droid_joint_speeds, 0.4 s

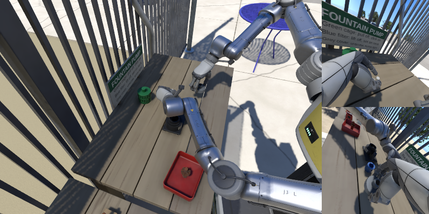R joints 89 109 -113 136 80 -25 8, 470 -403 78, 0 0 -100, 79 62 0, 50, tips 13 16 134, 26 83 135, 7 83 136, -11 46 60. L joints 68 -2 -64 65 62 -27 68, 623 -379 69, -38 -76 -53, -90 44 0, 8, tips 16 -34 134, 17 -68 135, 7 -47 79, -11 -44 71. Torso joints 676. Camera 604 348 729, 7 -67 -74, -100 -9 -1

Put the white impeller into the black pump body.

[0.00, 0.00, 0.00, 0.00, 0.01, 0.00, -0.01, 0.66, 0.000, 0.000, 0.000, 0.000, 0.000, 0.000, 0.000, 0.000, 0.000, 0.000, 0.000, 0.000, 0.02, 0.00, -0.06, -0.02, 0.01, 0.05, 0.04, 1.00, 0.004, -0.015, 0.000, 0.003, 0.015, 0.000, 0.000, 0.000, 0.000, 0.000, 0.000, 0.000, -0.002]
